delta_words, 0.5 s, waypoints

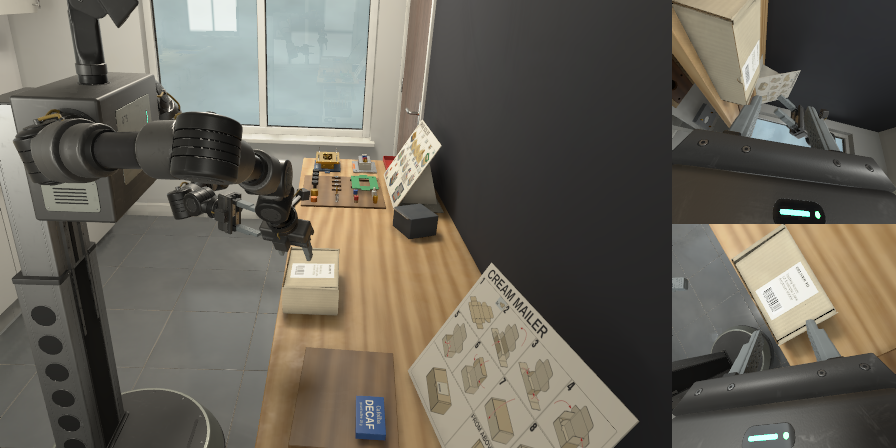R -76 572 1089, 17 85 51, 95 0 -32, 60. L -196 575 1268, 86 5 -51, 6 -100 0, 60. Base. Camera 746, 2 41 91, 100 -4 0

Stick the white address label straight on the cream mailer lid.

R left 1 up 9 near 24 tipaway 0 L left 1 tipaway 0 B500500500
